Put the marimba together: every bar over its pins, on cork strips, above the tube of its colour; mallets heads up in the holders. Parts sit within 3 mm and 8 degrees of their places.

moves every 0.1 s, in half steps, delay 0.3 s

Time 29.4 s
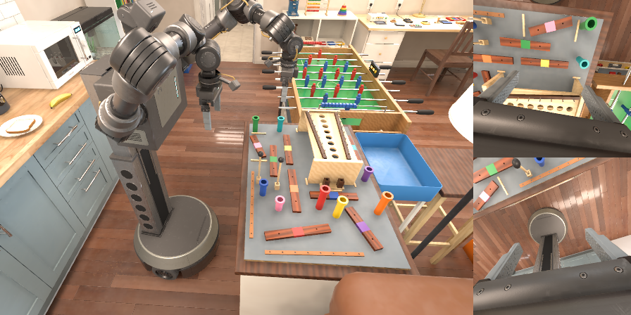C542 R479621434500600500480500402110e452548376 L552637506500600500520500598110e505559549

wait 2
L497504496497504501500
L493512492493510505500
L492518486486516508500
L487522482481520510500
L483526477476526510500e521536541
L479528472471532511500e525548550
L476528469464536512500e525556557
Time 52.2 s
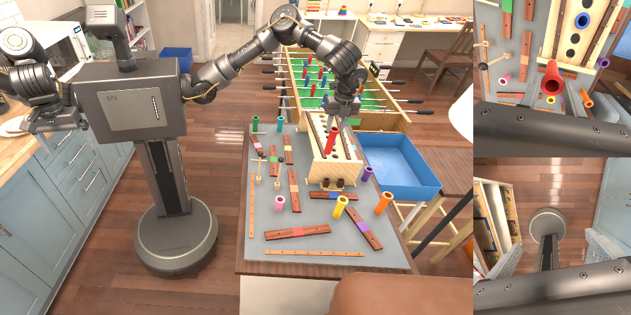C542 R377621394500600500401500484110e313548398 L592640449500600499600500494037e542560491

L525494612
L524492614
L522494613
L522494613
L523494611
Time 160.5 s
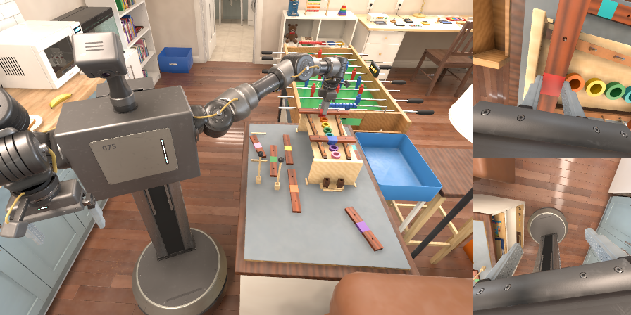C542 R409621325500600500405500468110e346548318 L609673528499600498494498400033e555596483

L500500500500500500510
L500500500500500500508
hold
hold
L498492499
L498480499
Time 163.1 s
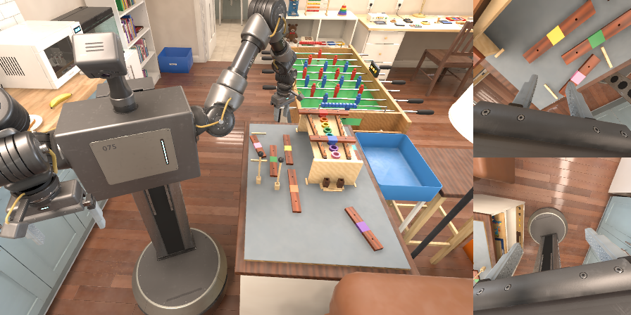C542 R410621325500600500405500468110e346548318 L550672511500600500418500443050e524550480

L436580483499528502500e499550555
L456590489499518502500e484562574
L474586493500510500500e466562582
L489566496e466552566
L496538500502502501500e479534538
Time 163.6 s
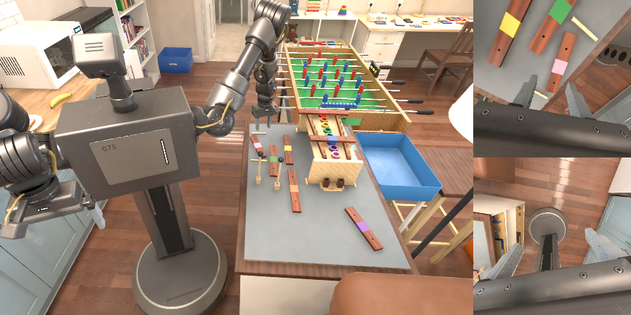C542 R409621324500600500405500468110e346548318 L530684505500600500404500470050e528555482

L498516499e491516516
hold
hold
hold
L502512501e493512512
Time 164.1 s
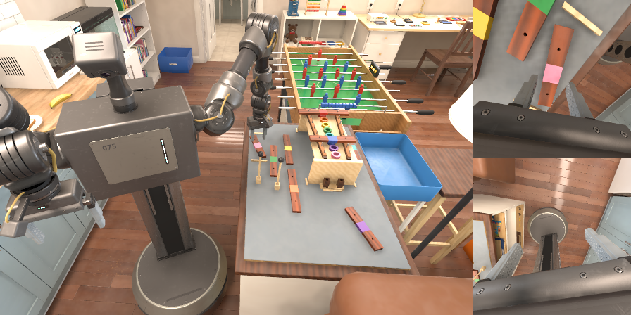C542 R409621325500600500405500468110e346548318 L526698504500600500403500475050e522566496

L500528500e485526526
L500540500e478540536
L497544501e477546537
L499536502e481538530
L500524500e486528522
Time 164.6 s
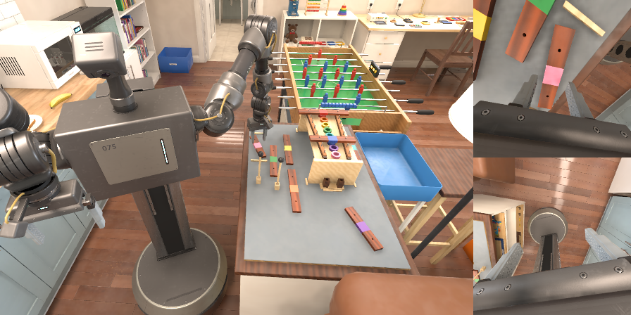C542 R409621325500600500405500468110e346548318 L527701504500600500403500475050e521569499

L501512498
hold
hold
L499500502500500500475
hold
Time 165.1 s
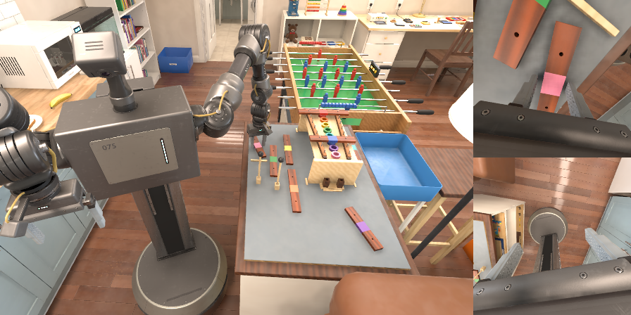C542 R409621325500600500405500468110e346548318 L527709504500600500403500475050e516577506

hold
hold
L500496500
L500486500
L500470500e509470480
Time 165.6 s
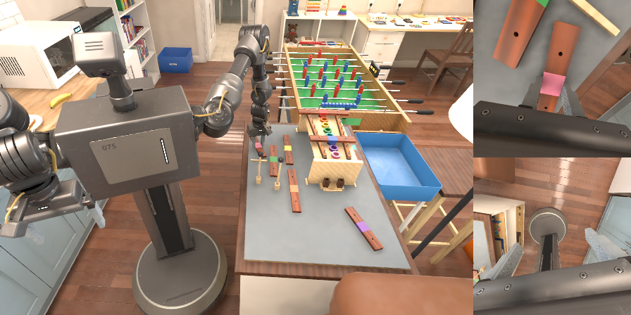C542 R409621325500600500405500468110e346548318 L527709504500600500403500475033e516577506

L500448500500500500490e523446458
L499426497e532426438
L502406497e538414418
L507394492498496499500e543410402
L526398482498488499500e546422393
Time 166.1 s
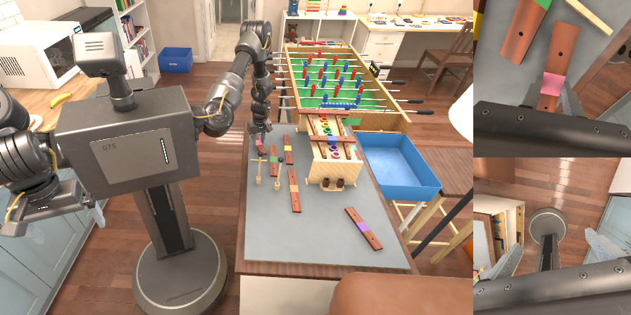C542 R409621325500600500405500468110e346548318 L527701504500600500403500475033e520567498

L545412468500480500500e557442385
L565436456500470500500e564462389
L578458447498464499500e550476411
L586470445498462499500e543486419
L585472446500462500500e541492418
